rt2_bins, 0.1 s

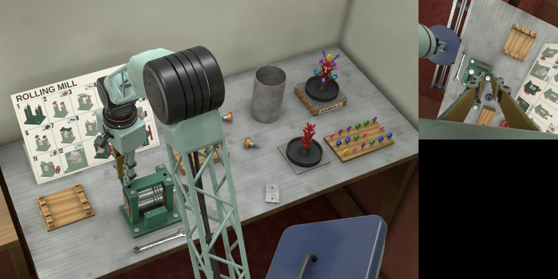R 32 -626 182, 0 0 -100, 21 -98 0, 21. Base. Camera 411 469 1611, -34 -58 -74, -88 47 4

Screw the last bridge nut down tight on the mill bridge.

0 128 128 128 128 128 159 225 128 128 128
